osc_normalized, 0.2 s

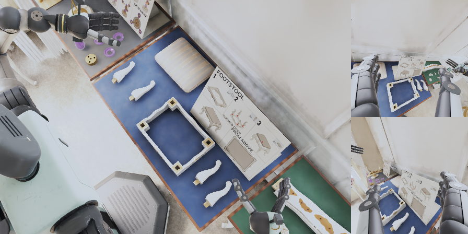R 544 -370 423, 58 81 -12, 80 -59 -12, 126, tips 0 -75 145, 23 74 147, 0 74 147, -23 74 147. L 463 282 555, 78 -52 -35, -37 -83 42, 126, tips 0 76 145, 23 -74 147, 0 -74 147, -23 -74 147. Base. Camera 300 -382 1379, 16 34 -93, 81 -59 -7

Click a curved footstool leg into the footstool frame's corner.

[-0.023, -0.004, 0.008, 0.000, 0.000, 0.000, -1.00, 0.000, 0.000, 0.000, 0.000, 0.000, 0.000, 0.000, 0.000, 0.000, 0.000, 0.000, 0.000, -0.024, 0.000, 0.008, 0.000, 0.000, 0.000, -1.00, 0.000, 0.000, 0.000, 0.000, 0.000, 0.000, 0.000, 0.000, 0.000, 0.000, 0.000, 0.000, 0.093, -0.007, 0.056]
